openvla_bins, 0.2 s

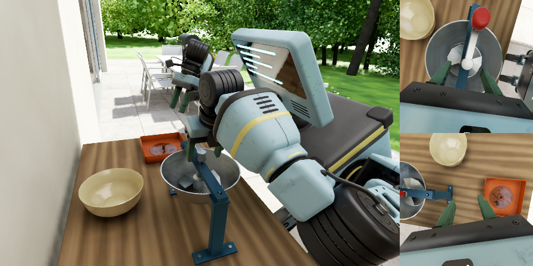R -81 -93 824, -35 92 14, -62 -34 71, 51. L 10 56 599, -15 71 69, 94 -11 32, 68. Base. Camera 544, 4 -90 -43

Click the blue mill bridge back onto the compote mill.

128 128 128 128 128 128 118 141 114 102 128 128 128 172 128 128 128
